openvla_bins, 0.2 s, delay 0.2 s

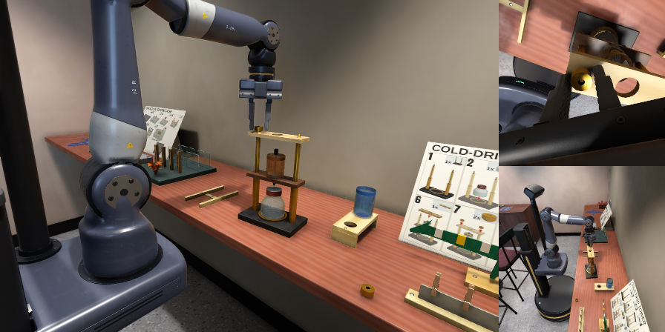R 27 -110 744, -3 96 27, 100 4 -3, 29. Base. Camera 360, 4 -96 -27

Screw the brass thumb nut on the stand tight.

128 128 128 130 58 109 68 128 128 128
